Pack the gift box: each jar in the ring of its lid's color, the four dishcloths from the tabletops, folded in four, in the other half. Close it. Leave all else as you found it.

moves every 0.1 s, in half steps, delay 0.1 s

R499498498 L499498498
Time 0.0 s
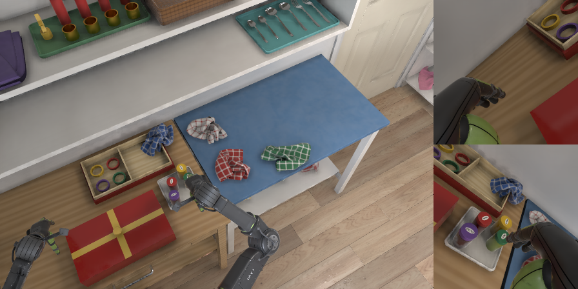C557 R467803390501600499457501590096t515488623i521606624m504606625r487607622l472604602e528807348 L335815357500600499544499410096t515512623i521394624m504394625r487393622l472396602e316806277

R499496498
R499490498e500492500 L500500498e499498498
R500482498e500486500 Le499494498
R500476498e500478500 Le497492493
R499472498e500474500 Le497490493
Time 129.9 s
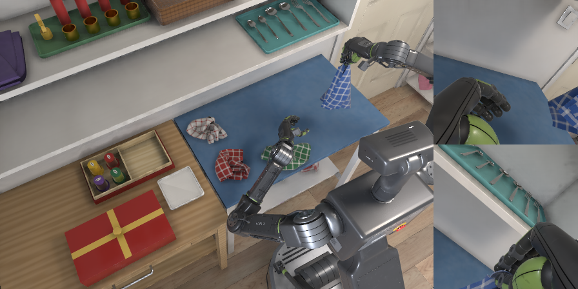C557 R608736492487596526449471581000t513538625i521551626m504550626r488547621l472549609e694734456 L574799465578542547551500414049t515485624i521421625m504421625r488420622l473418609e509818368

R500496498493484494500
R499496496493482494500
R501496496493482494500
R501498496493484494500
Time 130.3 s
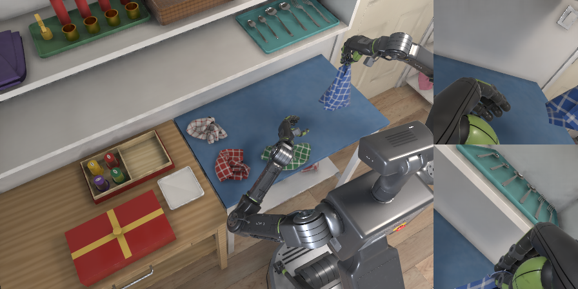C557 R608736492488598518438479575000t513538625i521551626m504550626r488547621l472549609e693735457 L574799465578542547551500414049t515485624i521421625m504421625r488420622l473418609e509818368

R501498496493484496500
R499498496491482496500
R499496496491484494500
R499496496495486495500
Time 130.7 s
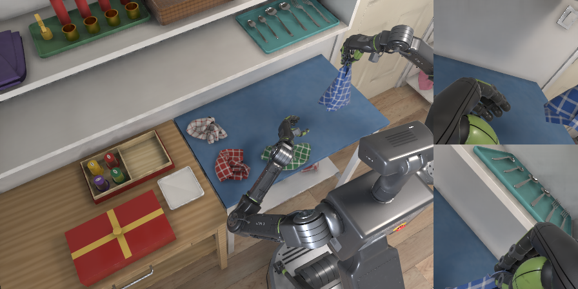C557 R609736491490599510428485568000t513538625i521551626m504550626r488547621l472549609e692735457 L574799465578542547551500414049t515485624i521421625m504421625r488420622l473418609e509818368

R499498496497490497500
hold
hold
R500496498
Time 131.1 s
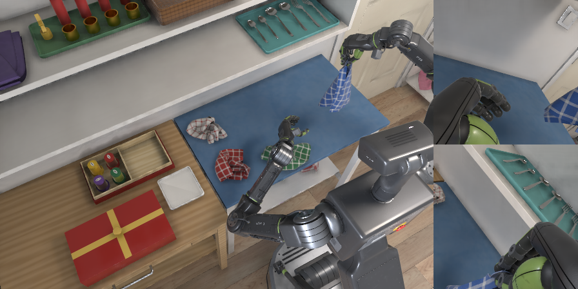C557 R609736491492599507423489563000t513538625i521551626m504550626r488547621l472549609e691735458 L574799465578542547551500414049t515485624i521421625m504421625r488420622l473418609e509818368

hold
hold
hold
hold
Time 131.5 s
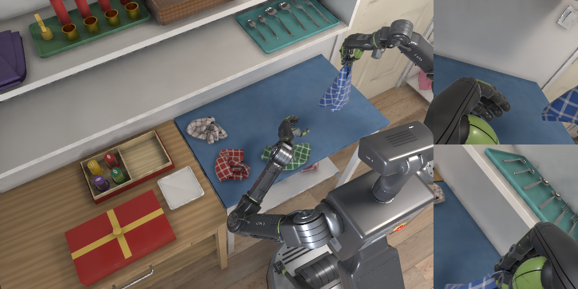C557 R609736491492599507423489563000t513538625i521551626m504550626r488547621l472549609e691735458 L574799465578542547551500414049t515485624i521421625m504421625r488420622l473418609e509818368

hold
hold
hold
hold
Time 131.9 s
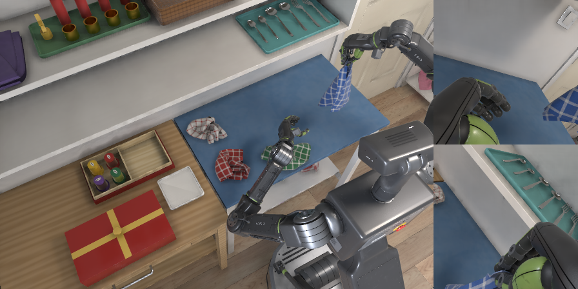C557 R609736491492599507423489563000t513538625i521551626m504550626r488547621l472549609e691735458 L574799465578542547551500414049t515485624i521421625m504421625r488420622l473418609e509818368

hold
hold
hold
hold
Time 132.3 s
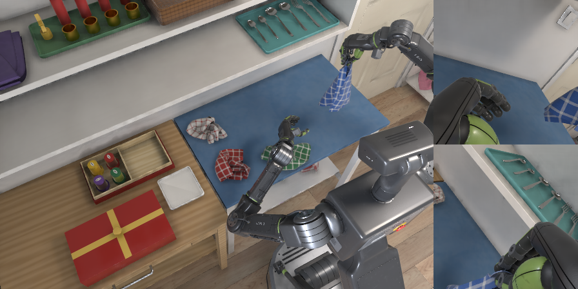C557 R609736491492599507423489563000t513538625i521551626m504550626r488547621l472549609e691735458 L574799465578542547551500414049t515485624i521421625m504421625r488420622l473418609e509818368

hold
hold
hold
hold
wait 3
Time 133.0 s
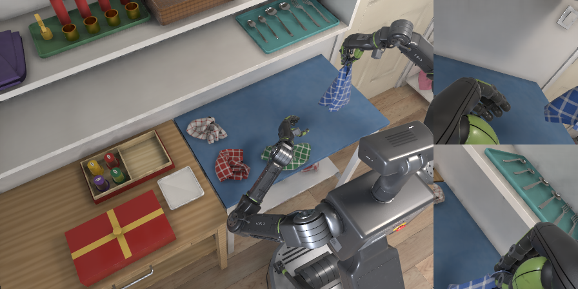C557 R609736491492599507423489563000t513538625i521551626m504550626r488547621l472549609e691735458 L574799465578542547551500414049t515485624i521421625m504421625r488420622l473418609e509818368

hold
hold
hold
hold
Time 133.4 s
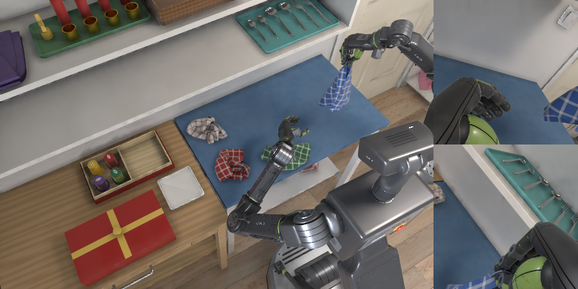C557 R609736491492599507423489563000t513538625i521551626m504550626r488547621l472549609e691735458 L574799465578542547551500414049t515485624i521421625m504421625r488420622l473418609e509818368

hold
hold
hold
hold
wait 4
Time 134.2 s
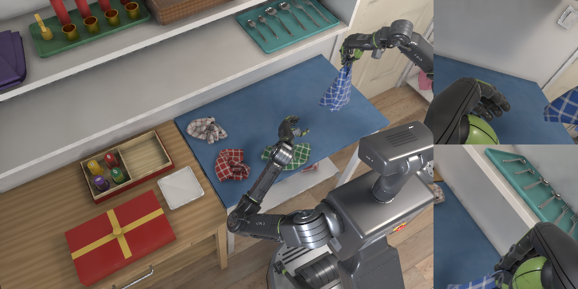C557 R609736491492599507423489563000t513538625i521551626m504550626r488547621l472549609e691735458 L574799465578542547551500414049t515485624i521421625m504421625r488420622l473418609e509818368

hold
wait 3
L511496505503506497500t500495500i500505500m500504500r500505500l500505500
L524492512504512491500
L531488515505514487500m500504500r500505500l500505500
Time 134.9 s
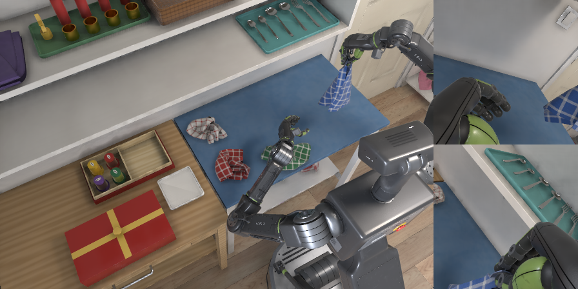C557 R609736491492599507423489563000t513538625i521551626m504550626r488547621l472549609e691735458 L575799466579541546550500413048t515484624i521421625m504421625r488421622l473419609e510818369

L533486516505516487500t500496500i500504500m500504500r500505500l500504500e505494522
L535488516506518485500t500501500i500499500m500499500e503490523
L535488518506518485500t501491499i500505500m500502500
L535486518506518485500t500498500i500502500m500503500l500501500
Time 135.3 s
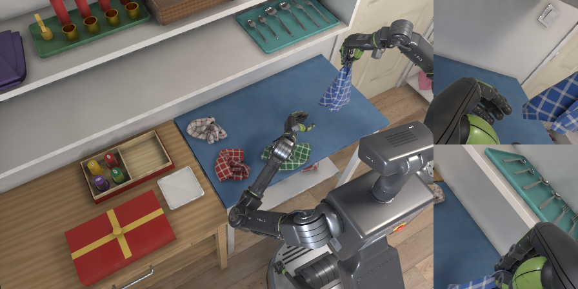C557 R609736491492599507423489563000t513538625i521551626m504550626r488547621l472549609e691735458 L582796469588531537539499408038t515480624i521427625m504426625r488427622l473425609e511817373

L537488517507518487500t501488498i500507499
L535488516507516487500t500502501i500500501
L533488516505516487500t501492499i500505500m500501500
L526490512503514488500t500506501i500498500
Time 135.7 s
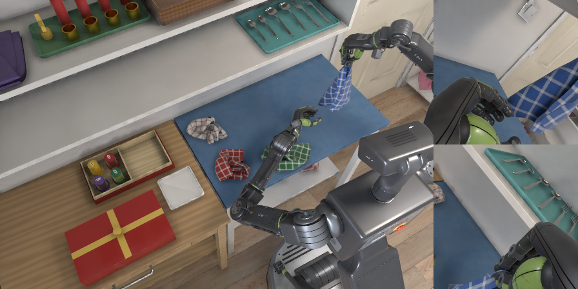C557 R609736491492599507423489563000t513538625i521551626m504550626r488547621l472549609e691735458 L591794474594520526526500404027t515472623i521431625m504429625r488428622l473426609e513815379

L519492508504510493500i500498500
L510496502503504497500
L502496499
hold
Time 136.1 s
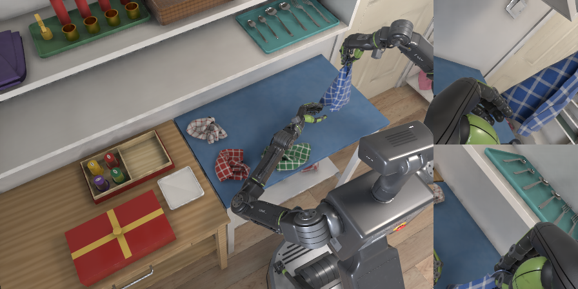C557 R609736491492599507423489563000t513538625i521551626m504550626r488547621l472549609e691735458 L595792476597514519519501402033t515477624i521429625m504429625r488428622l473426609e514813383

hold
hold
hold
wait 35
L510498500
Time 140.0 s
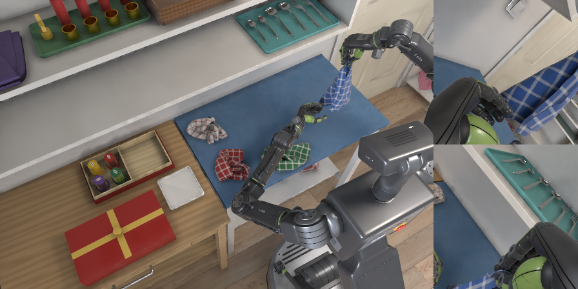C557 R609736491492599507423489563000t513538625i521551626m504550626r488547621l472549609e691735458 L595792476597514519519500402034t515478624i521429626m504429625r488428622l473426609e514813383

L520500503
L526500504
L526500504
L526500502
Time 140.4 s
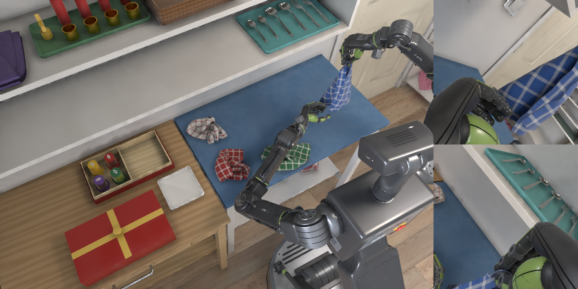C557 R609736491492599507423489563000t513538625i521551626m504550626r488547621l472549609e691735458 L600793477597514519519500402034t515478624i521429626m504429625r488428622l473426609e517814385

L524500502
L522500503
L520500503
hold
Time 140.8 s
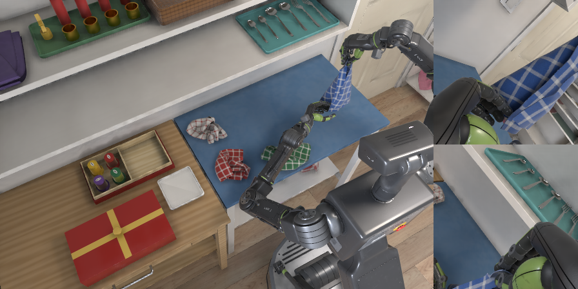C557 R609736491492599507423489563000t513538625i521551626m504550626r488547621l472549609e691735458 L605793478597514519519500402034t515478624i521429626m504429625r488428622l473426609e522816387

hold
L499498498
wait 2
Lt500496501i500506500m500504501r500505500l500505500
hold
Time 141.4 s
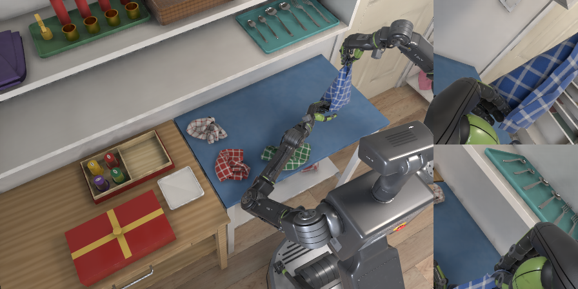C557 R609736491492599507423489563000t513538625i521551626m504550626r488547621l472549609e691735458 L606793479597514519519500402034t515478624i521429626m504429625r488428622l473426609e523817388

Lt500495500i500506500m500505500r500505500l500505500
Lt500494500i500506500m500506500r500505500l500505500
Lt500494500i500506500m500506500r500505500l500505500
Li500506500m500505500r500505500l500505500
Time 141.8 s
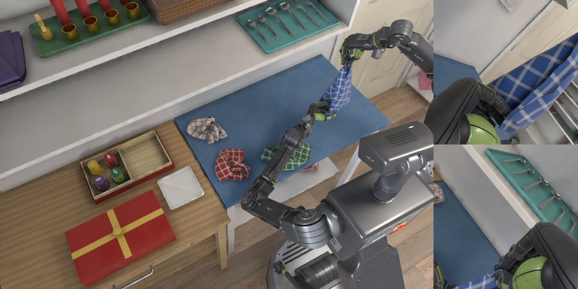C557 R609736491492599507423489563000t513538625i521551626m504550626r488547621l472549609e691735458 L606793479597514519519500402020t515471625i521437626m504436626r488435622l472433609e523817388

Lt500495500i500506500m500506500r500505500l500505500
Lt499494500i500506500m500506500r500505500l500505500
Lt499494500i500506500m500506500r500505500l500505500
Lt500494499i500507499m500506499r500505500l500505500
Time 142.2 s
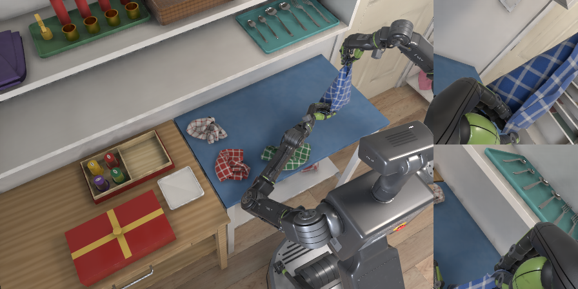C557 R609736491492599507423489563000t513538625i521551626m504550626r488547621l472549609e691735458 L606793479597514519519500402007t515465625i521444626m504443626r488441622l472439609e523817388

Lt500494499i500507499m500506499r500505500l500505500
Lt500494500i500506499m500506500r500505500l500505500
Li500506499m500505500r500505500l500505500
Lt500498499m500506499r500506500l501505500
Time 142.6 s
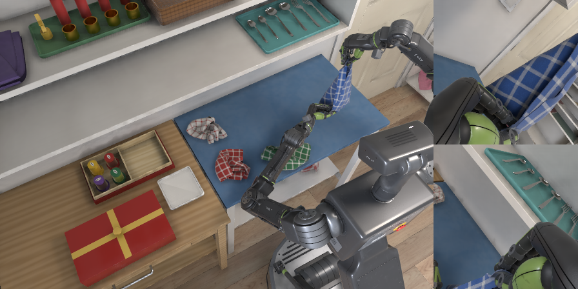C557 R609736491492599507423489563000t513538625i521551626m504550626r488547621l472549609e691735458 L606793479597514519519500402000t515463626i521448626m504448626r488447622l472445609e523817388

Lt501490497i499507498m500504498l501505500
Lt501484495i499509497m500505497
Lt502479493i498511496m501505497
hold
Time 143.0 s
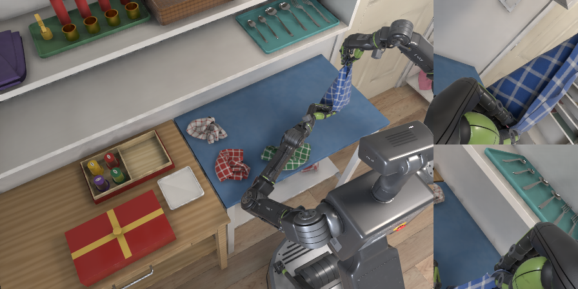C557 R609736491492599507423489563000t513538625i521551626m504550626r488547621l472549609e691735458 L606793479597514519519500402000t515463626i522450626m503450626r488452622l473451609e523817388

hold
hold
hold
hold
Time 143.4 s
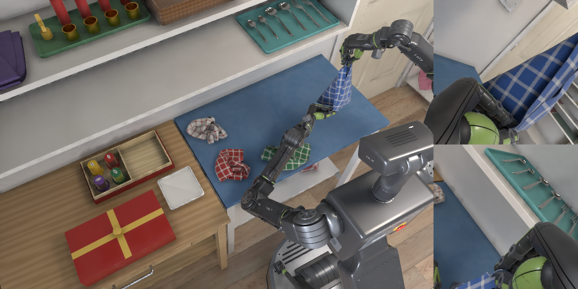C557 R609736491492599507423489563000t513538625i521551626m504550626r488547621l472549609e691735458 L606793479597514519519500402000t514463626i520450626m504450626r488453622l473451609e523817388

hold
hold
hold
hold
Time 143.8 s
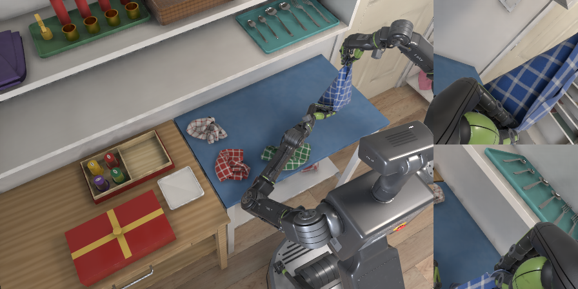C557 R609736491492599507423489563000t513538625i521551626m504550626r488547621l472549609e691735458 L606793479597514519519500402000t514463626i520450626m504450626r488453622l473451609e523817388

hold
hold
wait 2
R504500501 L495496497499500504500
R509504506 L490494500499498512500
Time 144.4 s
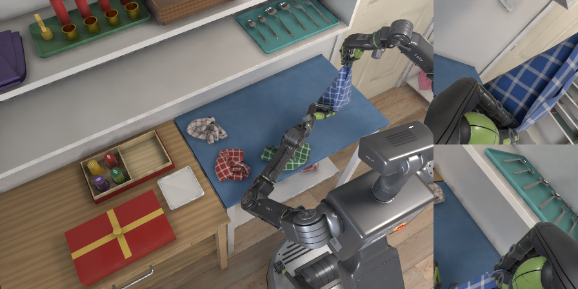C557 R609736491492599507423489563000t513538625i521551626m504550626r488547621l472549609e691735458 L606793479597514519519500402000t514463626i520450626m504450626r488453622l473451609e523817388

R516508512502502500500 L484490500498496518500
R521510517502504500500 L480488499499496522500
R523512518502504500500 L480486499498498526500e475460519
R521514517501504502500 L479486501498496528500
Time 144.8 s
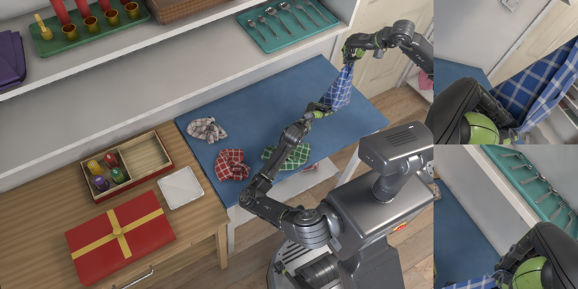C557 R611738493491599507423489563000t513538625i521551626m504550626r488547621l472549609e693737458 L603793479595523521521501402000t514463626i520450626m504450626r488453622l473451609e521813389

R521514517501504502500 L479486501498496528500
R521516517502506500500 L481486502498496528500
R519516517502506500500 L481484502498496528500
R519516515 L481484502498498526500
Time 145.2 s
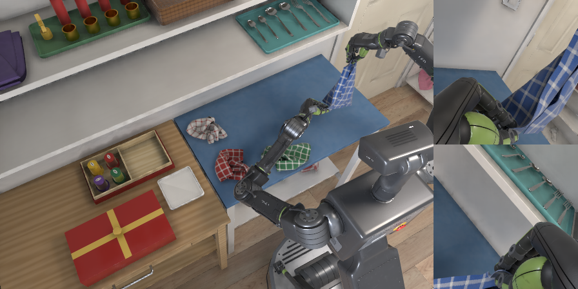C557 R617742499491599509426487566000t513538625i521551626m504550626r488547621l472549609e697741457 L598791480586545523523504403000t514463626i520450626m504450626r488453622l473451609e516805394

R519518515502504500500 L483482504498498526500
R519518515502504500500 L485482505498496528500
R517518516501504502500 L485482505498496528500
R515520514501504502500 L487482505498496526500
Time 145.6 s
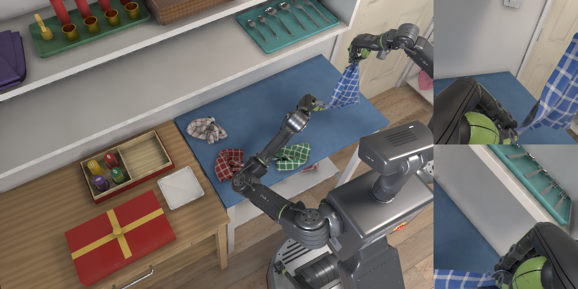C557 R621746503490599510428486568000t513538625i521551626m504550626r488547621l472549609e701744456 L594788481575562524525507403000t514463626i520450626m504450626r488453622l473451609e514795398

R515522514502504500500 L487480505498496526500
R515520514502504500500e517506490 L487480505498496528500
R516520512501506502500e517508490 L488480506498496528500
R516520512 L488478506498496528500
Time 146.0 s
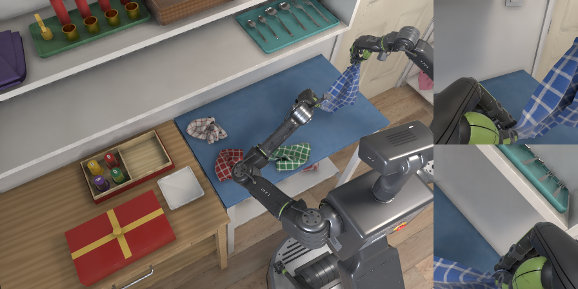C557 R624751506489599511430485570000t513538625i521551626m504550626r488547621l472549609e704746454 L591785483562574524526510404000t514463626i520450626m504450626r488453622l473451609e515786403

R514522511502504500500 L490480508498496526500
R511524513502504500500 L490480508498496528500e512446519
R512524511501504502500 L490478508498496528500
R512524511501504502500 L492476508498498528500t502480493
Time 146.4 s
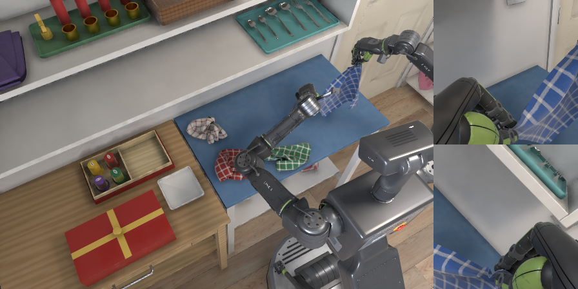C557 R628757510489599512433483572000t513538625i521551626m504550626r488547621l472549609e707749452 L587781485543587524526513404000t514463626i520450626m504450626r488453622l473451609e517775408

R510524511502506500500 L494478509498496526500
R510524511502506500500 L494478509498496526500
R508524508502504500500 L493478511498496528500
R506524508501504502500 L495478511498496526500
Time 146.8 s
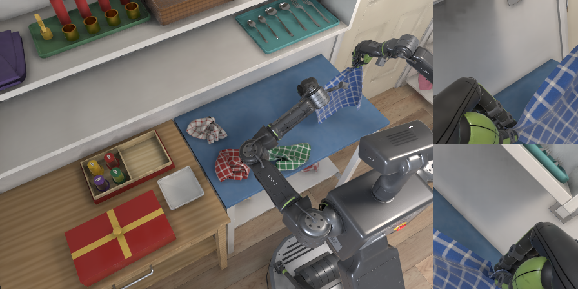C557 R631763513488598514436482575000t513538625i521551626m504550626r488547621l472549609e709752451 L585777488524594523526517405000t514463626i520450626m504450626r488453622l473451609e522765412

R506524508 L496478509498496524500
R505522505502504500500 L496480507499498522500
R503516505 L498484508500498518500
R501514502502502500500 L499486506498498516500
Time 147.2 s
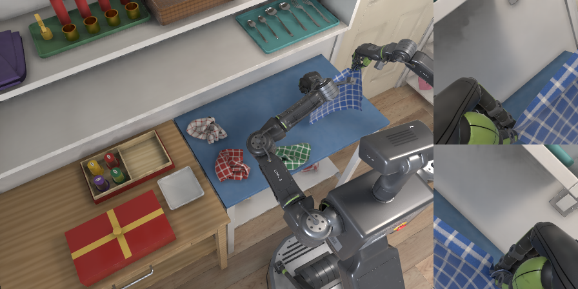C557 R632768515487598515438481576000t513538625i521551626m504550626r488547621l472549609e711754450 L584774490507597521525519405000t514463626i520450626m504450626r488453622l473451609e528757414

R501512502 L497488503499498512500
R502506500502502500500 L498490501500498508500
hold
L499498498500500502500
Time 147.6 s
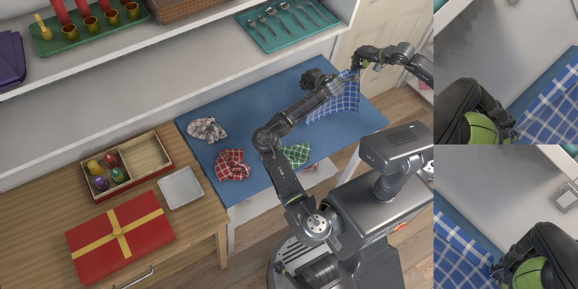C557 R633771517487598516439479577000t513538625i521551626m504550626r488547621l472549609e712755449 L583771492496598520524521405000t514463626i520450626m504450626r488453622l473451609e531753416

R499498498500500500500
hold
hold
hold
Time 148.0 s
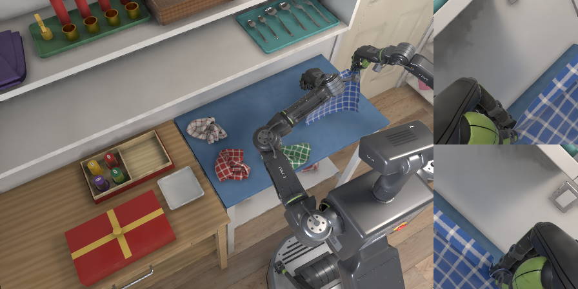C557 R633771517487598516440479577000t513538625i521551626m504550626r488547621l472549609e712755449 L583771492495598520524521405000t514463626i520450626m504450626r488453622l473451609e532753416

hold
hold
hold
hold
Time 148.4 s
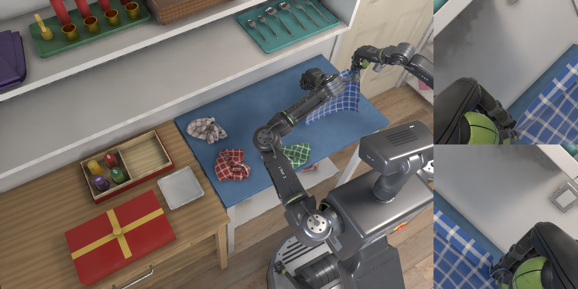C557 R633771517487598516440479577000t513538625i521551626m504550626r488547621l472549609e712755449 L583771492495598520524521405000t514463626i520450626m504450626r488453622l473451609e532753416

hold
hold
hold
hold
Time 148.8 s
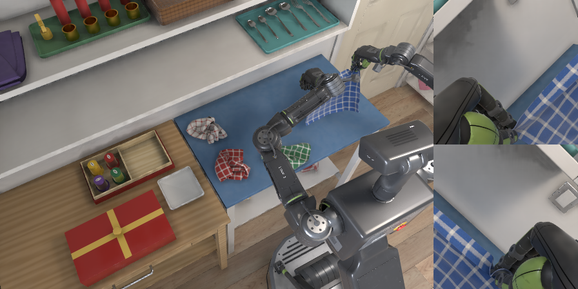C557 R633771517487598516440479577000t513538625i521551626m504550626r488547621l472549609e712755449 L583771492495598520524521405000t514463626i520450626m504450626r488453622l473451609e532753416

hold
hold
hold
hold
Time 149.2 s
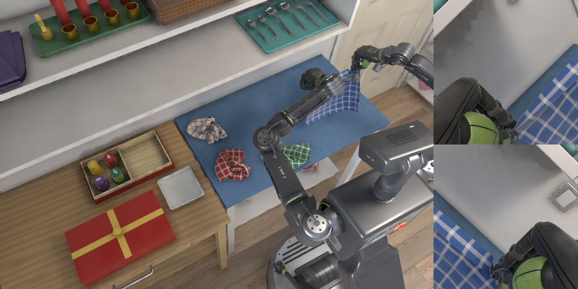C557 R633771517487598516440479577000t513538625i521551626m504550626r488547621l472549609e712755449 L583771492495598520524521405000t514463626i520450626m504450626r488453622l473451609e532753416

hold
hold
hold
hold
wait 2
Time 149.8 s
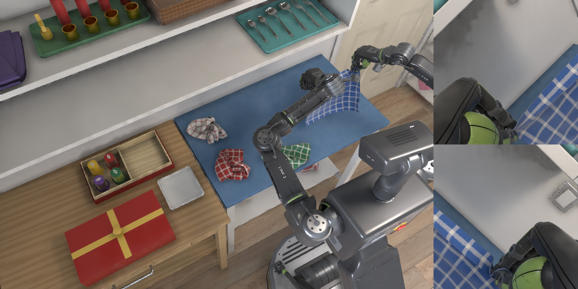C557 R633771517487598516440479577000t513538625i521551626m504550626r488547621l472549609e712755449 L583771492495598520524521405000t514462626i520450626m504450626r488453622l473451609e532753416

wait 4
R497498503502500500500 L495498503502500500500
R493500513503500503500 L491500512504500501500
R489502520503502503500 L487502520506498501500
R486504525505502503500 L486504524508498502500e504490501
R483504531507502504500 L485506529508498502500e502480499
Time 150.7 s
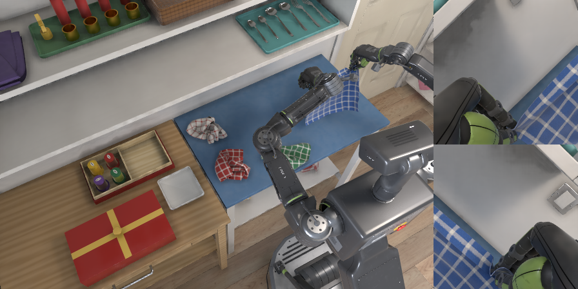C557 R632772519486597518440477577000t513538625i521551626m504550626r488547621l472549609e711755450 L582771495494597522524523406000t514462625i520450626m504450626r488453622l473451609e532753416

R482504533507502506500 L482504533510498502500e506486501
R484502535509502506500 L482504535510498502500e508488502
R483504537509502506500 L482506535510498502500e506484499
R481504537509502506500 L481504537510498502500e508486500
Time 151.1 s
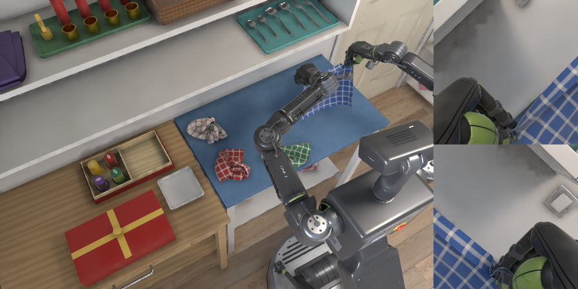C557 R628773527483596523442471576000t513538625i521551626m504550626r488547621l472549609e708756453 L578773503492596528525529408000t513462625i520450625m504450626r488453622l473451609e532750415

R482506535509502506500 L482504535510498502500e512488503
R482506535509504506500 L482504535510498502500e515496506
R481504537509504506500 L482504535510498502500e517506508
R482504535507502504500 L482506535510498502500e517512508
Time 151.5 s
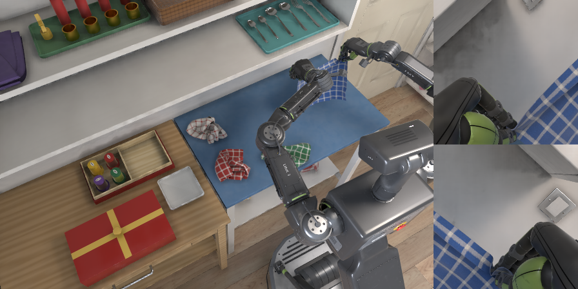C557 R624775536479593529445464576000t513538625i521551626m504550626r488547621l472549609e704757456 L574774512490593534526536410000t513462625i520450625m504450626r488453622l473451609e534747416

R485502531507502504500 L483504531510498502500
R485502527507502504500 L485504527508498502500
R486502525507502506500 L486504525508498502500
R489502522505502503500 L487502522506498501500
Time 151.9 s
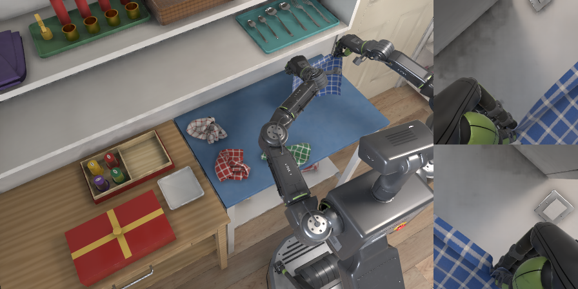C557 R621776544477591534447459575000t513538625i521551626m504550626r488547621l472549609e699758459 L571776519488591539527541413000t513462625i520450625m504450626r488453622l473451609e537750417

R489502520505502503500 L488502518506498501500
R490500516505502503500 L490502516506498501500
R491500514 L491502514
R491500510503500503500 L493500511504500501500
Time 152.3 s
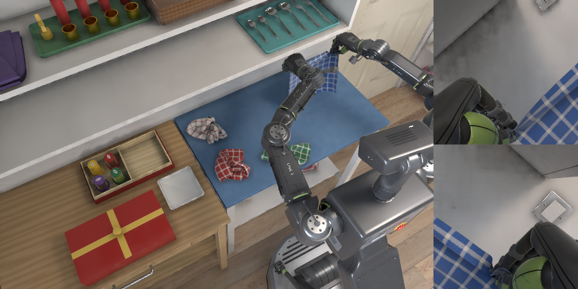C557 R618777549475589537450455574000t513538625i521551626m504550626r488547621l472549609e696759461 L568777525486589543527545415000t513461625i520450625m504450626r488453622l473451609e539752418

R494500507 L494498507504500501500
R497498503
hold
hold
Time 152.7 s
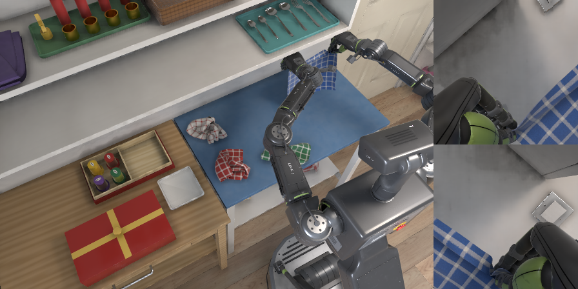C557 R617778552473588538450453573000t513538625i521551626m504550626r488547621l472549609e694760462 L567777527486588544527547416000t513461625i520450625m504450626r488453622l473451609e541753419

hold
L499498498
hold
R501500494 L501502494
